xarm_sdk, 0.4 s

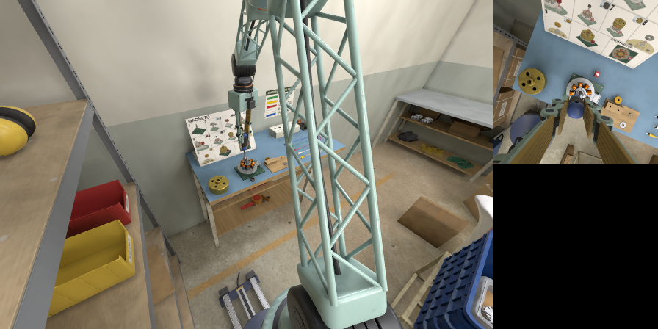R 780 -218 252, -1 0 -100, 26 -96 0, 31. Base. Camera 55 169 745, 67 -37 -64, -49 -87 0
arm.set_servo_cartesian([780.1, -218.3, 252.2, -179.8, 0.2, 15.2])
arm.set_gripper_position(148)
base.move(0.0, 0.0, 0.0)

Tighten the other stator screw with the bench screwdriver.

arm.set_servo_cartesian([779.2, -218.6, 256.8, -179.8, 0.0, -0.1])
arm.set_gripper_position(6)
base.move(0.1, 0.0, 0.0)
